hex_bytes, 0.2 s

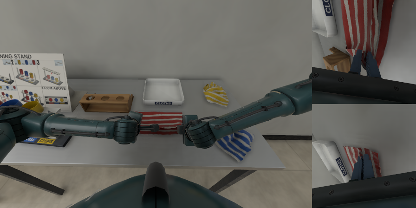R 128 446 322, -1 75 66, 0 66 -75, 2. L -88 441 334, 0 74 67, -24 65 -72, 13. Base. Head 0 43. Camera 478, 0 68 73, 100 0 0

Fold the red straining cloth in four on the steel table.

800800800800800800FF27FE7CC800800800800C8B800800800800800
